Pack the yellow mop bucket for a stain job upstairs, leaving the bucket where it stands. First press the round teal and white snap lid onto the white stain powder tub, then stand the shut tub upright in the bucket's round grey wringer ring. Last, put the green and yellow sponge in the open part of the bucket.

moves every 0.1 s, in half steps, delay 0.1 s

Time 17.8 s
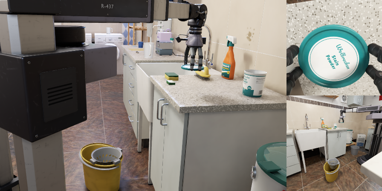C517 R561553559500600500492500600099t519441647i518557647m482557647r482441646e543491541

R542500503
R578500507
R602500507
R614500509
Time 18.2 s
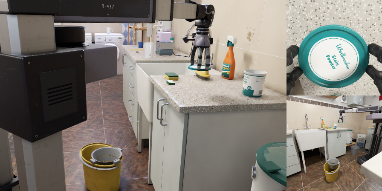C517 R572553559500600500492500600099t519441647i518557647m482557647r482441646e551491542

R614500509
R616500509
R610500508
R582500507
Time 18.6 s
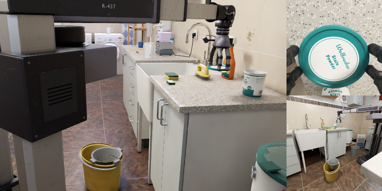C517 R598553562499600500492500600099t519441647i518557647m482557647r482441646e579491546

R554500504
R524500501
R508500501500500498500
R500500500
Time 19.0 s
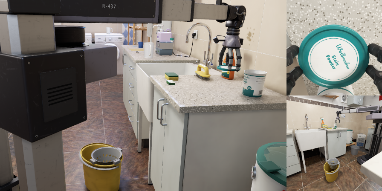C517 R606553562499600500492500600099t519441647i518557647m482557647r482441646e586491547

hold
R502500500
R514500502
R532500504
